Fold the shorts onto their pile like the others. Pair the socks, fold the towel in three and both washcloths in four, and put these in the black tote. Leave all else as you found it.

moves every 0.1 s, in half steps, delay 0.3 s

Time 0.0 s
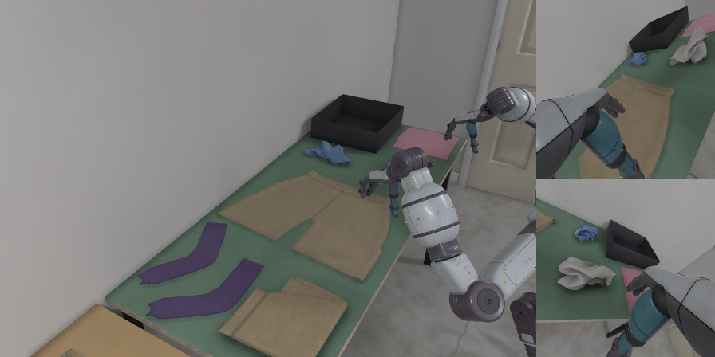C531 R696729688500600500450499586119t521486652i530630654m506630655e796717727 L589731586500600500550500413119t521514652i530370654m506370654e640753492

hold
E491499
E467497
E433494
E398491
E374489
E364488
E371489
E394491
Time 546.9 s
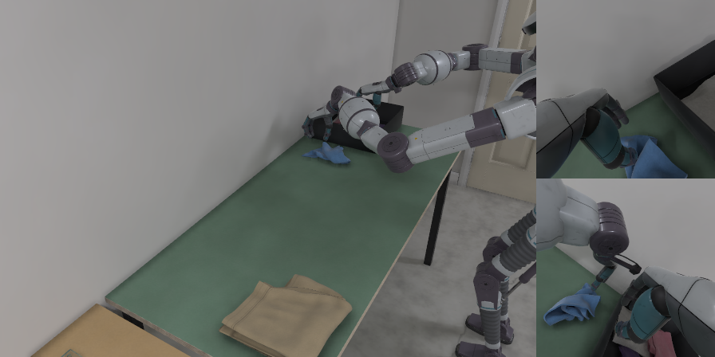C531 R603716748478597510412476541035t522530653i530586655m505586655e738670793 L553745747499600501588502453052t521479653i529406655m506405655e609701622

L513502506498482501500
L509500503
L507500503500496500500e499494506
hold
hold
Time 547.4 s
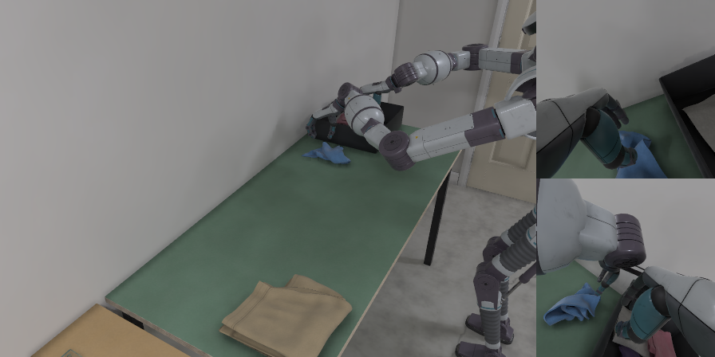C531 R603716748478597510412476541035t522530653i530586655m505586655e738670793 L557745749498600501596502473052t521479653i529406655m506405655e612703629

hold
hold
hold
L503514498500498500500
L506528494500494500500
Rm501500500 L507540493498492501500
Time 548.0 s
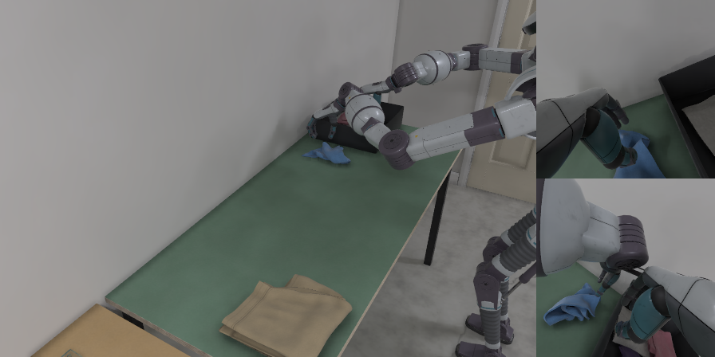C531 R603717748478597510412476541035t522530653i530586655m505585655e738670793 L558745749499600501596502474052t521479653i529406655m506405655e612702629

L506540494499494503500
L507542496501496504500
Rm500504500 L507544496500496507500
Rm499506501 L507544496501496509500
L506540498501496509500
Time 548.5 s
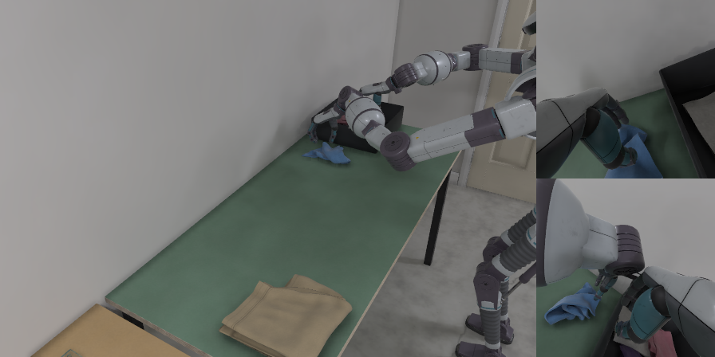C531 R604717747478597510412476541033t522530653i530586655m506582654e738670793 L559752748502600500598498479052t521479653i529406655m506405655e614705630

L502524499
Rm500501500
Rm500499500 L499502498502500503500
hold
hold
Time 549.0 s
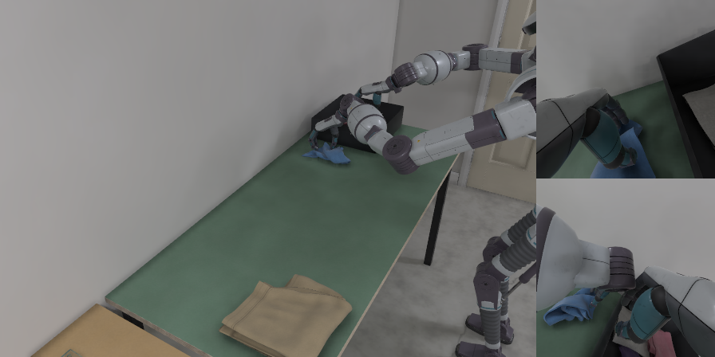C531 R603716748478597510412476541036t522530653i530586655m506586655e738670793 L560760747500600499599500484052t521479653i529406655m506405655e617709631

Lt500497500i500503500m500503500
Lt500495500i500506500m500505500
Rm500501500 Lt500495500m500505500
Lt500495500i500506500m500505500
Lt500496500i500506500m500505500
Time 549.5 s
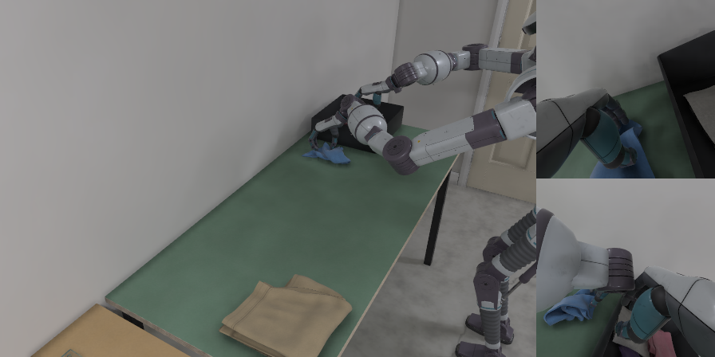C531 R603716748478597510412476541035t522530653i530586655m506585655e738670793 L560760747499600500599501484050t521478653i529407655m506407655e617709631

Lt500495500i500506500m500505500
Lt500495500i500506500m500505500
Lt500495500i500506500m500505500
Lt500495500i500506500m500505500
Lt500495500i500506500m500505500
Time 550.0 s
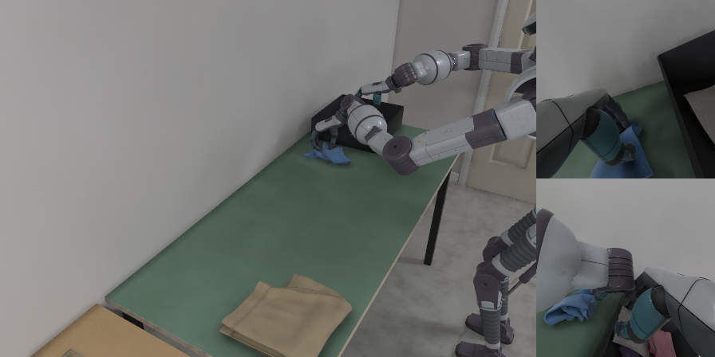C531 R603716748478597510412476541035t522530653i530586655m506585654e738670793 L560760747499600500599501484034t522471654i529417655m506415655e617709631

Lt500495500i500506500m500505500
Lt500494500i500507500m500505500
Lt500494500i500507500m500505500
Rm500502500 Lt500494500i500507500m500506500
Lt500494500i500507500m500506500
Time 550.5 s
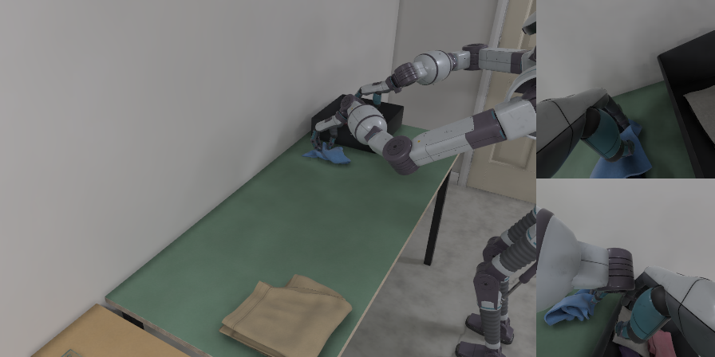C531 R603716748478597510412476541035t522530653i530586655m506585654e738670793 L560760747499600500599501484019t522463654i529426655m506422655e617709631

Lt500494499i500507499m500506499
Lt500493499i500507498m500506499
Lt500494499m500505500
Lt500497499i500504499m500505500
Li500503499m500506500
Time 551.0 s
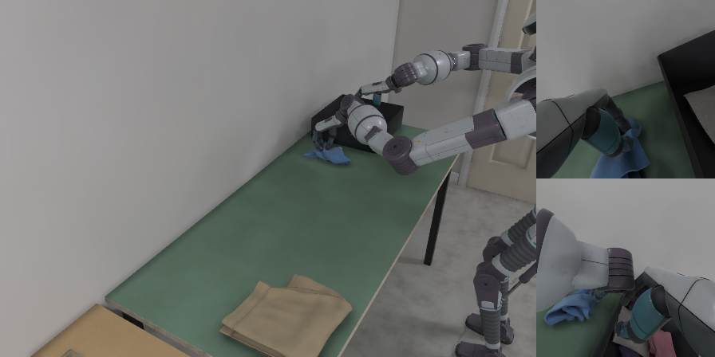C531 R603716748478597510412476541035t522530653i530586655m506586654e738670793 L560760747499600500599501484005t521458654i530434656m506431655e617709631

Lm500507499
Lt501485496i500509497m500503498
Rm499501501 Lt503471491i499518493m501506496
Lt505459483i498526488m501510493
Lt505459482i498526487m501512493
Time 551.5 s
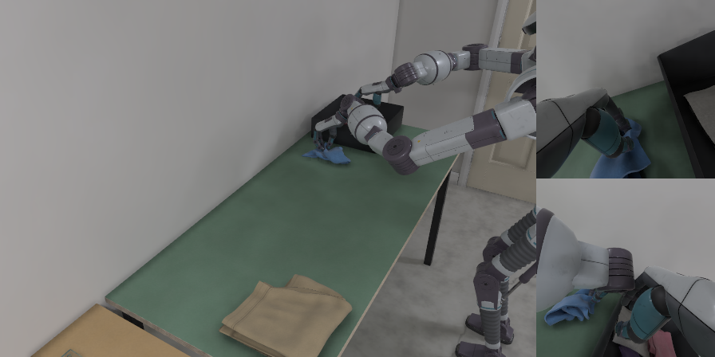C531 R603716748478597510412476541035t522530653i530586655m506586654e738670793 L560760747499600500599501484003t521460654i530435655m506437655e617709631

Lm501513493
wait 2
Rm501500500 L500498500
L501486497501504502500
L501474494501508502500e485490481
Rm500501500 L503466493503510501500
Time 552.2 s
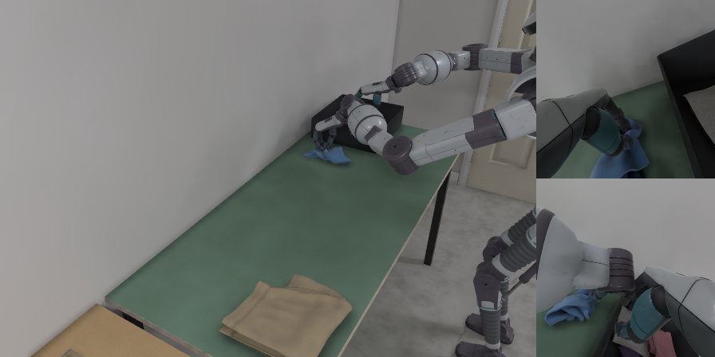C531 R603716748478597510412476541035t522530653i530586655m505586655e738670793 L560760747499600499599501485001t521456654i530436655m506435655e617709631

L503464493504510502500
Rm499504500 L506464494507512503500
Rm499505501 L504460495508516502500
Rm498506501 L503462493511516502500
Ri500499500m498506501 L503462493516518502500
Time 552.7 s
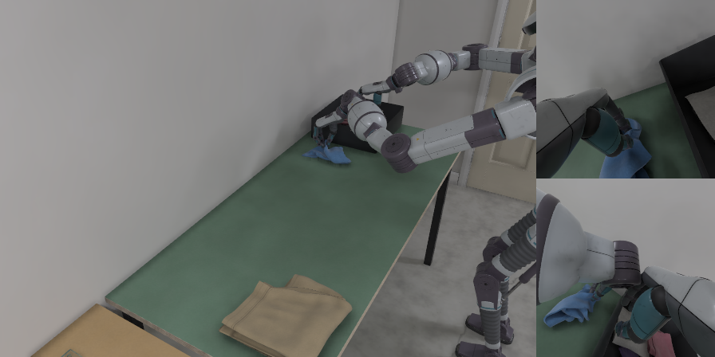C531 R603716747477597511412475540033t522530653i530586655m507582654e738670793 L560754746498600496598502482001t521456654i530435655m506435655e615706630

Rm498507501 L505474497519520500500
Rm497507501
Rm497507501 L506490506
Rm497507501
Rm496506501
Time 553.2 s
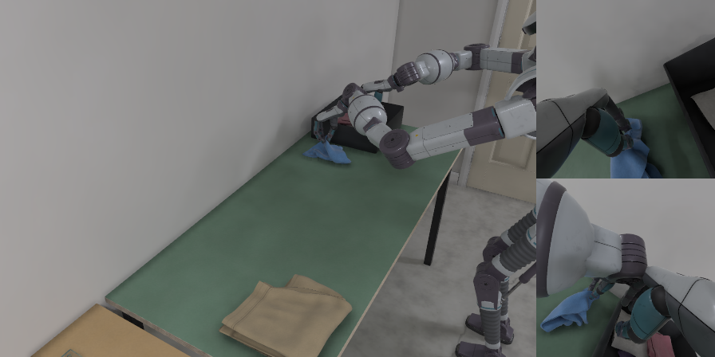C531 R604714747473596510413472541034t522530653i529585654m507583654e740670794 L560748743496599489598502482001t521456654i530435655m506435655e613703632

hold
hold
hold
hold
Ri502501501
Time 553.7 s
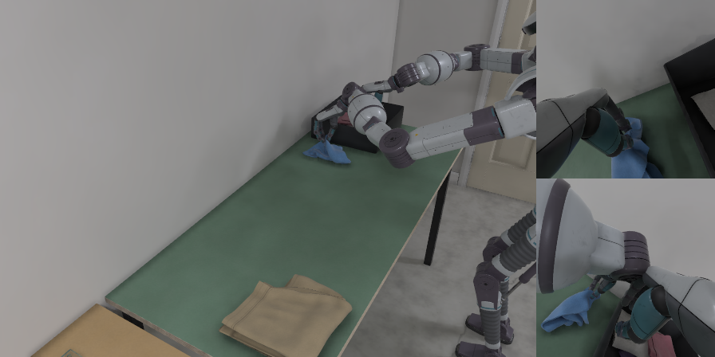C531 R604714747472596510413471541035t522530653i529585654m506586655e740671794 L560747743496599488598502483001t521456654i530436655m506435655e613702632

Rm496503501
hold
Rm496502500
R502512499i501501500 L504504507532524494500
R512508500 L503512505531522492500
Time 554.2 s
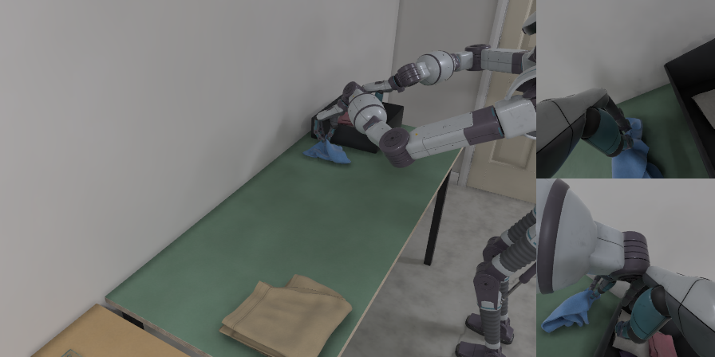C531 R604715748472596508414471541036t522530653i530585655m506587655e741671794 L560747743495599487599503483001t521456654i530436655m506435655e613702633

R519504500i501501499m496500500 L498520501529520490500
R525498502 L493524497
R529494507m498500500 L488524493523514492500
R530492506i499500500 L494522494518510495500
R523494502m503498500 L498516497512504497500
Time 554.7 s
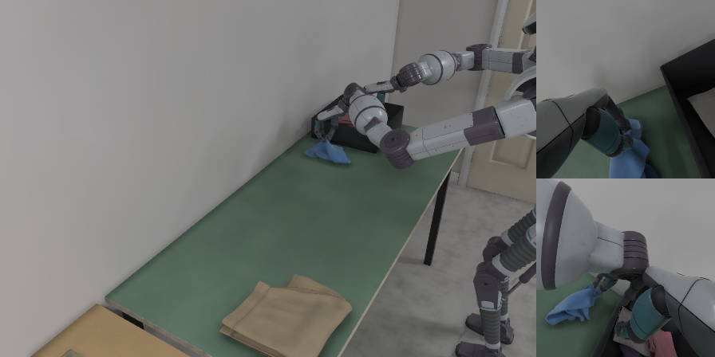C531 R607715747475596509412473540035t522530653i531586655m504586655e743671794 L560748745495599491598503481001t522456654i530435655m506435655e614703632

hold
R503500501
L498502501503502501500
hold
hold
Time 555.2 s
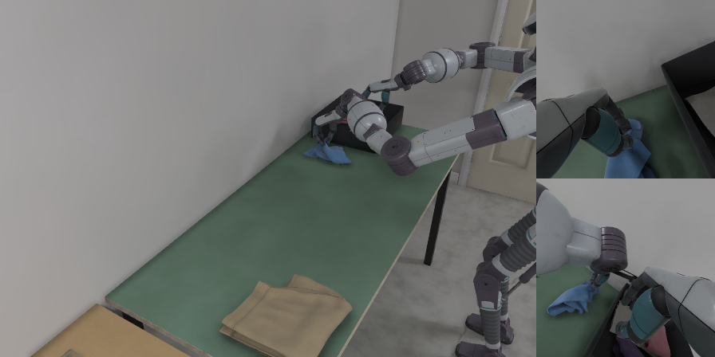C531 R613714748477597510412475541035t522530653i530586654m505586655e746669795 L559752744498600500597502477001t522456654i530435655m506435655e614707626

R503500501 L500498500
R511498502501498502500 L499496496500502500500e492492495
R522494507501496502500 L497494492500504500500
R537490512502492503500 L497490488500506500500
R548488514501490504500e565480512 L500490486500508500500
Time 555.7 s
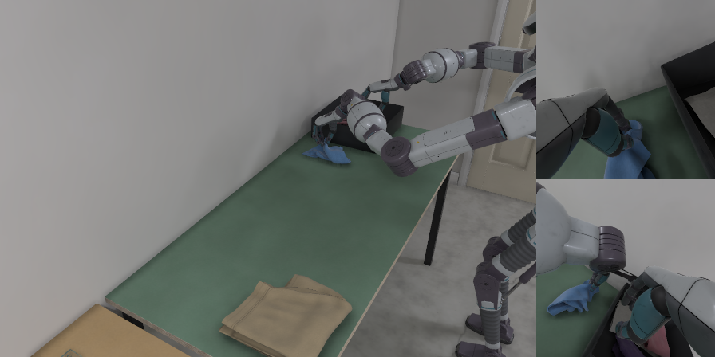C531 R613714748478597510412476541035t522530653i530586654m505585655e746669795 L559752745498600501597502477001t522456654i530435655m506435655e614707625

R558486519502488506500 L500486481500510500500
R565484522502488506500 L499484479500512500500
R567484523502486506500 L496486479500512500500
R566484521502486506500 L497486481501512502500
R561484520502488506500 L494486480501510502500
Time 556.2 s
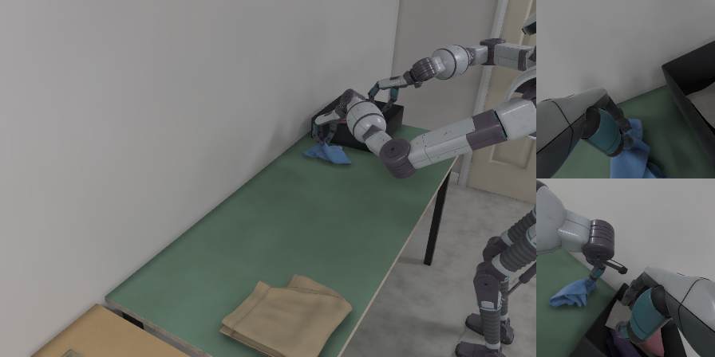C531 R623711752473596510410472534035t522530653i530586654m505585655e759666798 L559749741498600501596502471001t522456654i530435655m506435655e611706621

R554488517501490504500 L496488483500508500500
R543490515499492503500 L496492486500508500500
R531494511499494503500 L499494491500506500500
R516496506 L499496496
R505498504500498500500
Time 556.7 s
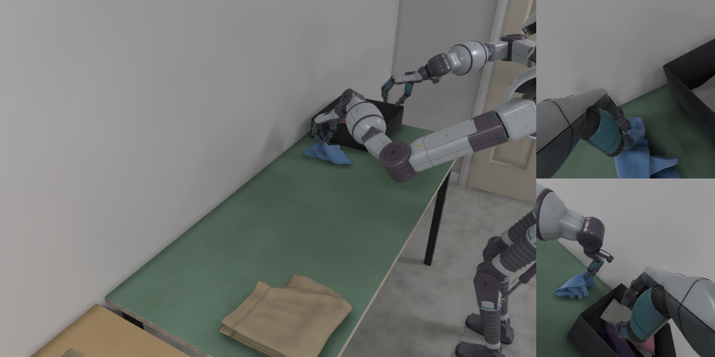C531 R639707757468594509409466524035t522530653i530586654m505585655e782661798 L558746736497600501593503462001t522456654i530435655m506435655e609706613

hold
hold
Lt504461483
hold
L501496497500502500500
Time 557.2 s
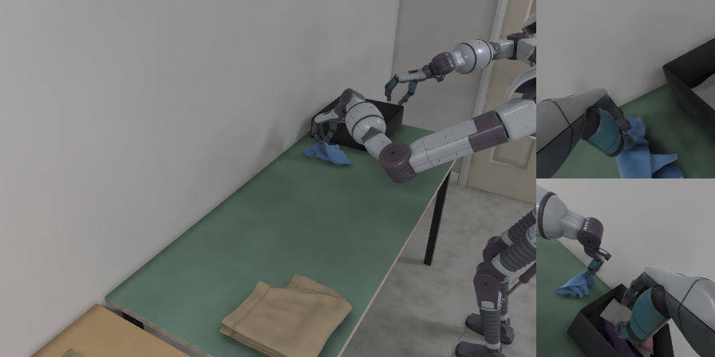C531 R641707758467594508409466522035t522530653i530586654m505585655e789660797 L558745736497600502592503460000t522456654i530435655m506435655e609705612

L500486493501504502500i498527487
L500470488501506502500
L502456482502508503500
L504444476502512503500e483478466
L506438472501514504500e480474458
L506432470502514503500e480474458
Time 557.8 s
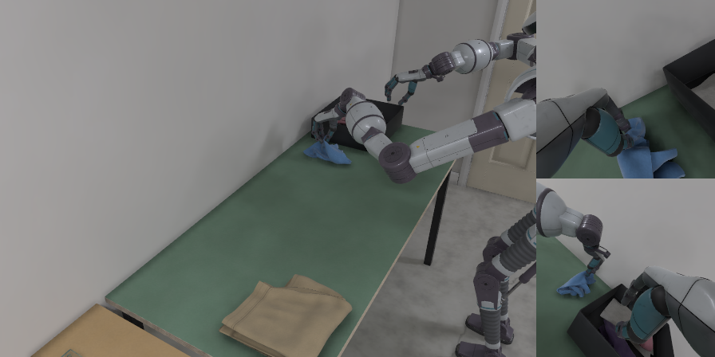C531 R641707758467594508409466522035t522530653i530586654m505585655e789660797 L557743734496600502591504458000t522456654i530435655m506435655e608705610

L510434467502514503500e483478456
L510434467503514505500e486478457
L512434468503512505500e489478457
L516438466503512505500e490480456
L519440464503510505500e491482453
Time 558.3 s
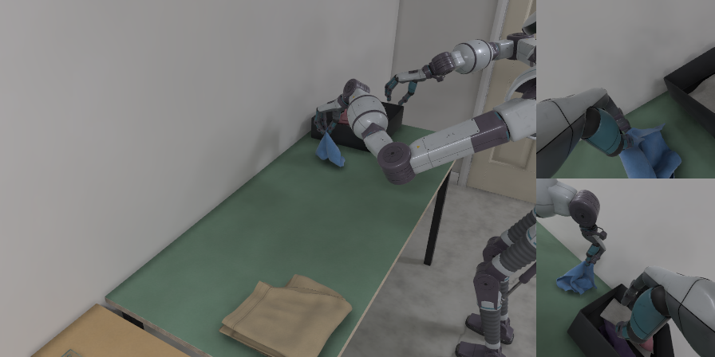C531 R641707758467594508409466522035t522530653i530586654m505585655e789660797 L559727728493600505586509449000t522456654i530435655m506435655e604700600

L521440460503510505500
L523442459505510504500
L525442457505510504500
L526444456505508504500
L528442458503508505500
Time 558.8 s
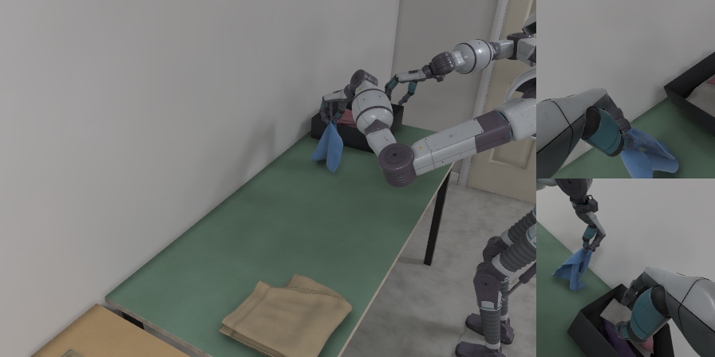C531 R641707758467594508409466522035t522530653i530586654m505585655e789660797 L563711719488599509580515441000t522455654i529435656m506435655e601695588

L529444460502510503500
L530442461503510505500e495472456
L531442463505510504500
L529440464506512506500
L530440466506512506500
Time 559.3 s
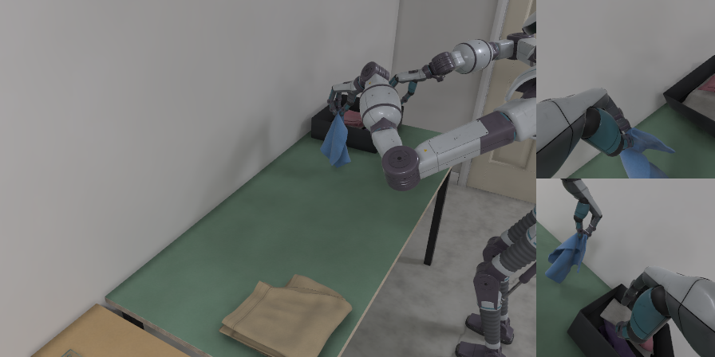C531 R641707758467594508409466522035t522530653i530586654m505585655e789660797 L569697709484598514574521436000t523455654i529435656m506435655e600691576

L531442468507514507500
L532440469509514506500
L530444469509514506500
L529446471508514505500
L525456476505512504500
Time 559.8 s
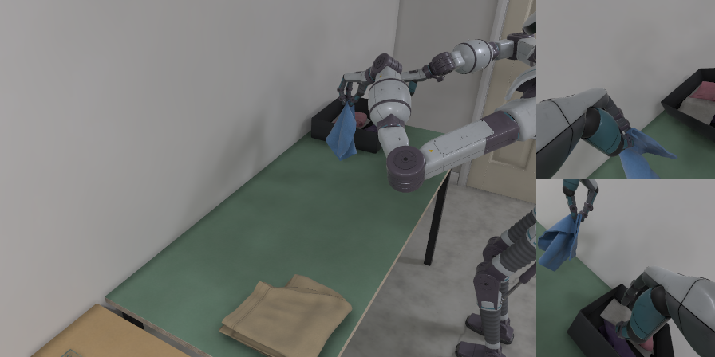C531 R641707758467594508409466522035t522530653i530586654m505585655e789660797 L577682700480596521566529430000t523455654i529434656m506436655e600685565

L520466482505508504500
L512478490504506502500e501486483
Le499490491
hold
hold
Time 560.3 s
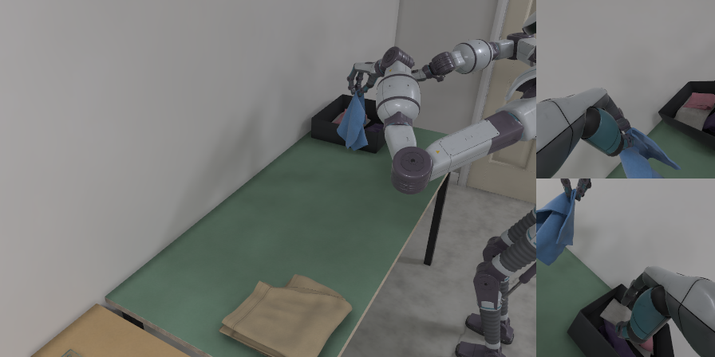C531 R641707758467594508409466522035t522530653i530586654m505585655e789660797 L584669694478593529557537426000t523455654i529434656m506436655e601681557

hold
hold
E503493
E510474
E518455
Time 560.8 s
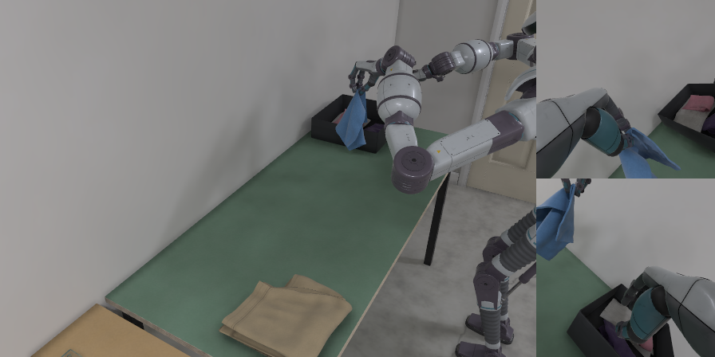C531 R641707758467594508409466522035t522530653i530586654m505585655e789660797 L584668694478593530555537426000t523455654i529434656m506436655e601680555

E521448
E516461
hold
hold
hold
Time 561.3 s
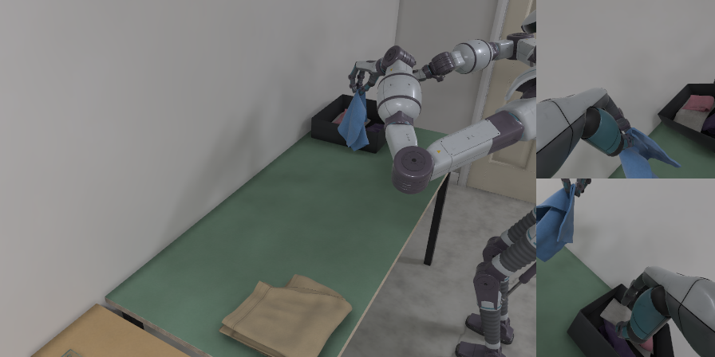C531 R641707758467594508409466522035t522530653i530586654m505585655e789660797 L584668694478593530556537426000t523455654i529434656m506436655e601680555

hold
hold
hold
hold
hold
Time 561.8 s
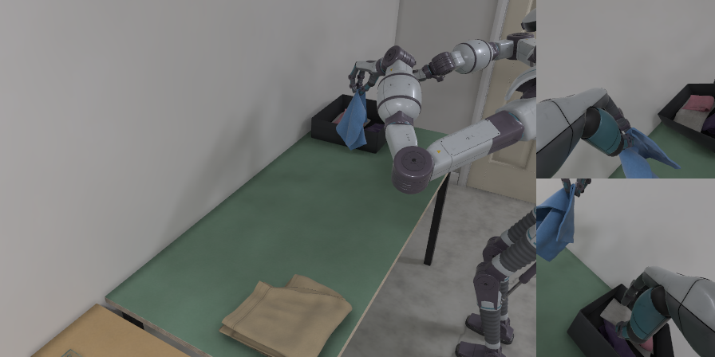C531 R641707758467594508409466522035t522530653i530586654m505585655e789660797 L584668694478593530556537426000t523455654i529434656m506436655e601680555

hold
hold
hold
hold
hold
